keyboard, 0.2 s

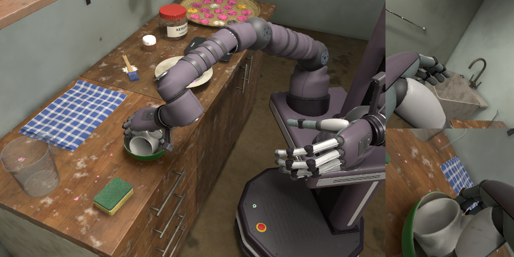R -140 711 710, -6 94 35, -97 -14 20, 68, tips 16 1 140, 21 85 141, 3 84 140, -13 78 136, -27 81 121. L 187 448 455, -90 31 30, 37 20 91, 114, tips 15 24 137, 21 -109 141, 4 -109 141, -13 -110 136, -28 -111 118. Camera 772, 0 68 73, 100 0 0

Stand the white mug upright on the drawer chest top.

R> r18 x15
